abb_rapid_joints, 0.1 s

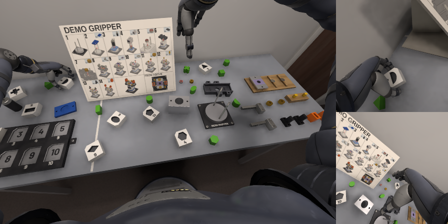R joints 108 40 -77 115 -103 97 -107, 495 -119 286, 0 0 -100, 100 0 0, 96, tips 15 -12 123, 21 106 124, 4 106 125, -13 107 122, -28 104 102. L joints 63 44 -46 48 81 -63 -37, 689 424 21, 0 0 -100, -88 47 0, 62, tips 15 -8 125, 23 -85 125, 6 -85 125, -10 -40 66, -21 -39 60. Torso joints 625. Base. Camera 120 -11 503, 54 -8 -84, -15 -99 0
T_ROB_R: MoveAbsJ [107.6,40.2,-76.8,115.3,-103.2,96.6,-107.3], vmax, fine, tool0;
T_ROB_R: g_MoveTo 96.0;
T_ROB_R: Set_thumb [14.9,-12.0,123.1];
T_ROB_R: Set_index [21.1,105.6,124.2];
T_ROB_R: Set_middle [3.9,106.3,125.3];
T_ROB_R: Set_ring [-12.5,106.7,121.6];
T_ROB_R: Set_little [-28.1,104.3,102.2];
T_ROB_L: MoveAbsJ [62.9,44.2,-46.4,48.3,81.0,-63.1,-36.7], vmax, fine, tool0;
T_ROB_L: g_MoveTo 62.3;
T_ROB_L: Set_thumb [15.2,-8.0,124.6];
T_ROB_L: Set_index [23.4,-85.3,125.2];
T_ROB_L: Set_middle [6.4,-85.4,125.3];
T_ROB_L: Set_ring [-9.5,-40.2,66.2];
T_ROB_L: Set_little [-21.4,-39.0,60.0];
Set_torso [625.2];
Set_base [0.0,0.0,0.0];

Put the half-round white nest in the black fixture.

T_ROB_L: MoveAbsJ [62.6,44.3,-46.3,48.6,81.0,-63.0,-36.6], vmax, fine, tool0;
T_ROB_L: g_MoveTo 33.8;
T_ROB_L: Set_thumb [15.2,-18.5,124.6];
T_ROB_L: Set_index [23.4,-73.3,125.2];
T_ROB_L: Set_middle [6.4,-74.3,125.2];
T_ROB_L: Set_ring [-9.5,-40.2,66.3];
T_ROB_L: Set_little [-21.1,-39.1,60.2];
